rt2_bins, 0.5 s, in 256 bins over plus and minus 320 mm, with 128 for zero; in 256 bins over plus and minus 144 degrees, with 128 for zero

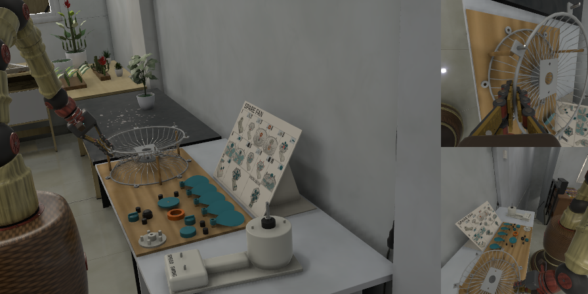R 359 552 846, 56 2 -83, 83 2 56, 3. Base. Camera 207 -1337 1476, 28 90 -33, 94 -32 -8

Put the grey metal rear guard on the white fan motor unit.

0 131 120 163 128 128 121 255 128 128 128
